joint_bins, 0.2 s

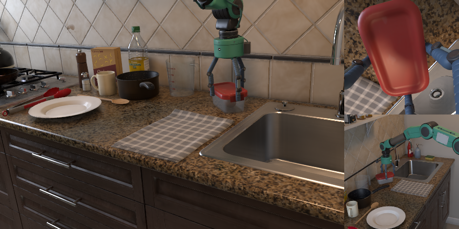R joints -29 48 19 50 -1 62 86, 867 463 57, 3 0 -100, 83 56 2, 113. Torso joints 158. Camera 483 -709 416, 14 94 -33, 98 -17 -6

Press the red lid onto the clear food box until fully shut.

128 131 127 126 130 132 127 179 128
